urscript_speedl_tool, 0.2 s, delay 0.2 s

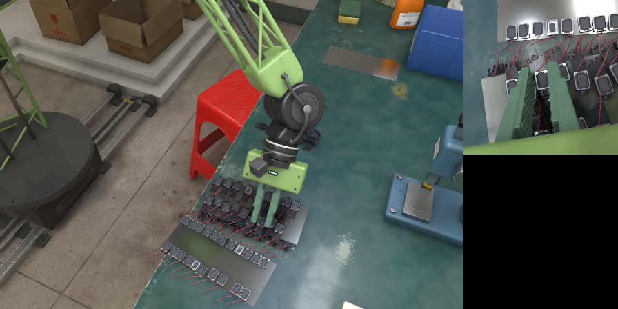R 58 672 396, -23 78 -59, -93 0 36, 17. Base. Camera 695, 0 76 65, 100 0 0

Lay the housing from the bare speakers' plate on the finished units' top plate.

speedl(in_tool([0.021, -0.004, -0.029, 0.00, 0.00, 0.00]), a=5)
rq_move(231)
set_base([0.000, 0.000, 0.00])
